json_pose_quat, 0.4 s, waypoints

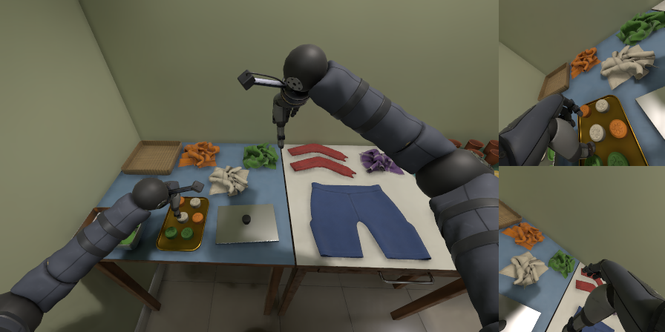R 606 -76 323, 0 0 -100, 100 0 0, 96, tips 15 -12 123, 21 106 124, 4 106 125, -13 107 122, -28 104 102. L 526 237 82, 0 0 -100, -97 -26 0, 35, tips 15 -12 124, 15 -81 126, 6 -44 74, -10 -40 66, -21 -39 60. Base. Head 0 43. Camera 133 1 634, 73 1 -68, 1 -100 0
{"right": {"position": [0.606, -0.076, 0.323], "rotation": [0.000, -0.707, -0.707, 0.000], "gripper": 0.096, "thumb": [0.015, -0.012, 0.123], "index": [0.021, 0.106, 0.124], "middle": [0.004, 0.106, 0.125], "ring": [-0.013, 0.107, 0.122], "little": [-0.028, 0.104, 0.102]}, "left": {"position": [0.526, 0.237, 0.082], "rotation": [0.001, -0.793, 0.609, -0.001], "gripper": 0.035, "thumb": [0.015, -0.012, 0.124], "index": [0.015, -0.081, 0.126], "middle": [0.006, -0.044, 0.074], "ring": [-0.010, -0.040, 0.066], "little": [-0.021, -0.039, 0.060]}, "base": [0.000, 0.000, 0.000], "head": [0.009, 0.754]}

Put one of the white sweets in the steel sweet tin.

{"left": {"position": [0.527, 0.237, 0.022], "rotation": [0.000, -0.778, 0.628, 0.001], "thumb": [0.015, -0.012, 0.125], "index": [0.015, -0.082, 0.126]}}
